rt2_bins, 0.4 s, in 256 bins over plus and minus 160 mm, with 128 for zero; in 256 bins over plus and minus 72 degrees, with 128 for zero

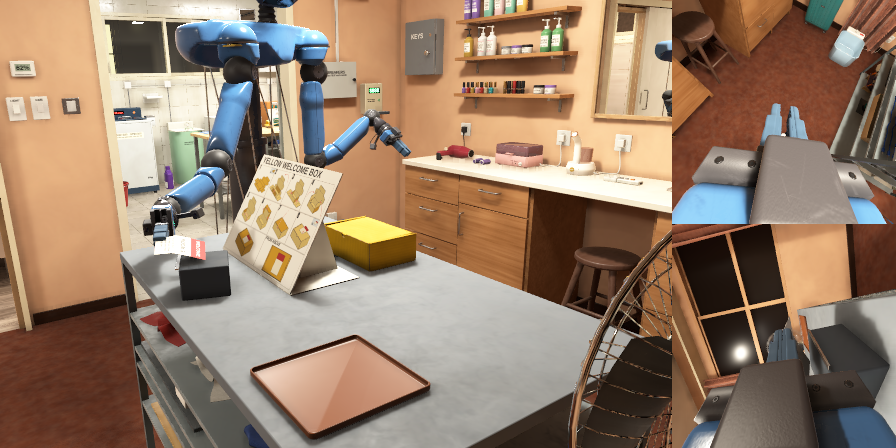R 422 -876 964, 73 -68 -7, -5 5 -100, 0. L 392 441 998, 77 0 -64, 0 -100 0, 12. Base. Camera 1432 -1627 1316, -54 80 -26, 83 56 -3

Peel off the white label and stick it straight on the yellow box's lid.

0 127 172 172 129 123 143 255 128 128 128 128 128 128 222 128 128 128
